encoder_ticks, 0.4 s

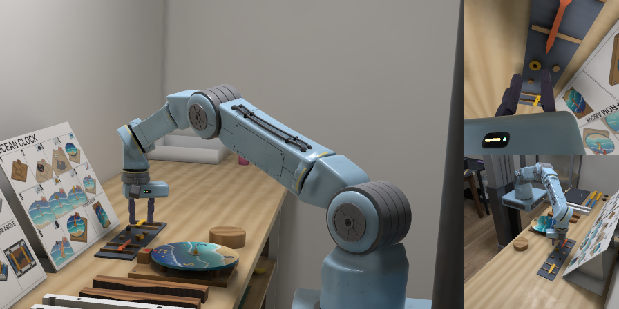R joints 35 65 -12 51 -10 78 -5, 593 -435 64, -1 2 -100, 89 46 0, 32. Torso joints 506. Base. Camera 118 1311 534, 14 -98 -17, -99 -15 5
2442,2783,1908,2630,1938,2939,1992,32,506,0,0,2048

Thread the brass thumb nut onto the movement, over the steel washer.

2445,2790,1911,2617,1936,2942,1981,32,506,0,0,2048
